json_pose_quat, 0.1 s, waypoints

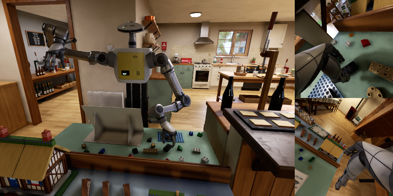R 452 -385 530, 0 0 -100, 100 0 0, 104, tips 9 -10 133, 25 112 135, 7 113 135, -11 113 131. L 453 317 43, 0 -2 -100, -48 -88 2, 32, tips 13 -17 134, 17 -84 135, 7 -47 80, -11 -43 71. Base. Camera 1329 291 637, -94 -12 -30, -13 99 0
{"right": {"position": [0.452, -0.385, 0.530], "rotation": [0.001, -0.707, -0.707, 0.000], "gripper": 0.104, "thumb": [0.009, -0.010, 0.133], "index": [0.025, 0.112, 0.135], "middle": [0.007, 0.113, 0.135], "ring": [-0.011, 0.113, 0.131]}, "left": {"position": [0.453, 0.317, 0.043], "rotation": [0.009, 0.968, -0.249, 0.002], "gripper": 0.032, "thumb": [0.013, -0.017, 0.134], "index": [0.017, -0.084, 0.135], "middle": [0.007, -0.047, 0.080], "ring": [-0.011, -0.043, 0.071]}, "base": [0.000, 0.000, 0.000]}

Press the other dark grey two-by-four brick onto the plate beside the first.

{"right": {"position": [0.452, -0.384, 0.530]}, "left": {"position": [0.453, 0.317, 0.035], "rotation": [0.010, 0.968, -0.253, -0.001], "gripper": 0.028, "thumb": [0.013, -0.020, 0.134], "index": [0.016, -0.079, 0.135]}, "base": [0.000, -0.001, 0.000]}
